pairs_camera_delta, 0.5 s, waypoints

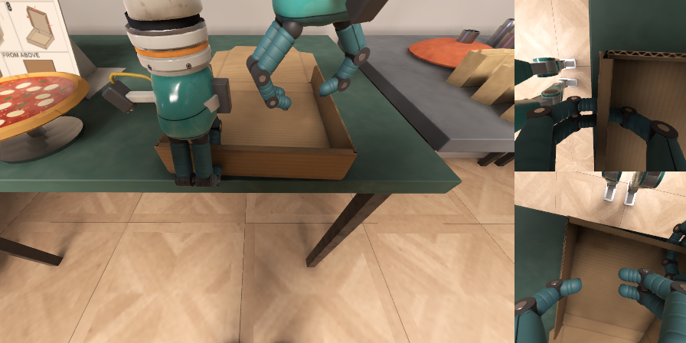R 63 -100 248, 5 59 80, -97 23 -11, 45, tips 0 -32 129, 12 30 131, -12 31 131. L -69 -2 272, 1 65 76, 6 -76 65, 4, tips 0 12 129, 12 -9 130, -12 -9 129. Base. Head 0 50. Camera 217, 0 -64 -77

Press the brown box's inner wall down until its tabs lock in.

R: position x=+4 y=+2 z=-2 rotation rx=-2.9 ry=+8.1 rz=+14.8 grip=+1 thumb thumb_x=+0 thumb_y=+0 thumb_z=+0 index index_x=+0 index_y=+0 index_z=+0 middle middle_x=+0 middle_y=+0 middle_z=+1 | L: position x=+0 y=+0 z=+0 rotation rx=+0.1 ry=+0.1 rz=+0.0 grip=-4 thumb thumb_x=+0 thumb_y=-13 thumb_z=-9 index index_x=+0 index_y=+10 index_z=-5 middle middle_x=+0 middle_y=+8 middle_z=-3 | base forward=+0 left=+0 turn_left=+0.0
